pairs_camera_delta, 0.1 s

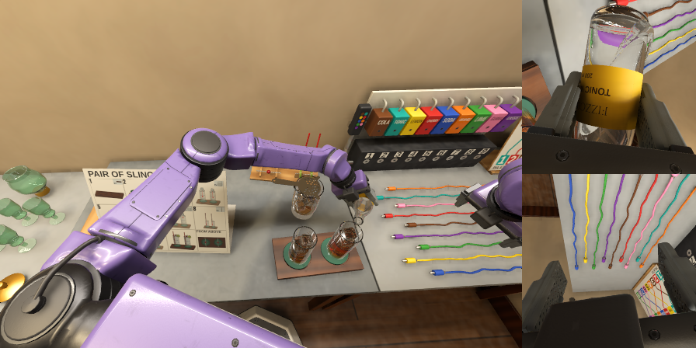R 504 105 457, 47 41 78, -35 -73 59, 94. L 329 92 646, 67 60 44, 71 -34 -62, 53. Base. Head 20 51. Camera 1536, 0 -63 -78

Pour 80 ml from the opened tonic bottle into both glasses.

R: position x=+0 y=+0 z=+0 | L: position x=-2 y=-2 z=-1 rotation rx=+0.0 ry=+0.5 rz=+0.6 grip=-10 | base forward=+0 left=+0 turn_left=+0.0 | head pan=-0.1 tilt=+0.0
